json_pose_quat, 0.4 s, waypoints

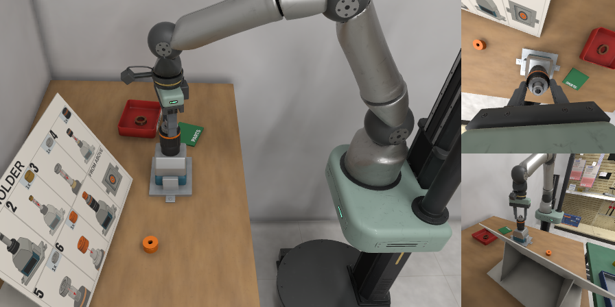R 578 -13 185, 0 0 -100, 25 -97 0, 48. Camera 528 818 868, -9 -73 -68, -100 6 7
{"arm": {"position": [0.578, -0.013, 0.185], "rotation": [0.002, -0.992, -0.128, 0.001], "gripper": 0.048}}

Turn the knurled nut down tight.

{"arm": {"position": [0.578, -0.012, 0.185], "rotation": [0.001, -0.949, -0.314, 0.001]}}
